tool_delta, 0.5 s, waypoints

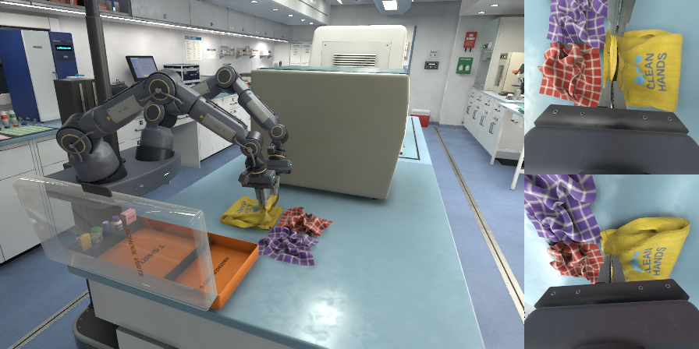R 10 482 1035, 17 98 14, -92 10 38, 3. L 52 483 1133, -8 89 -44, -92 10 37, 2. Base. Camera 579, 1 34 94, 100 -2 0

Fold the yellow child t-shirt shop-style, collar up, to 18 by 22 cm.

R489603443495500501503 L525603447495501498498 B500500500
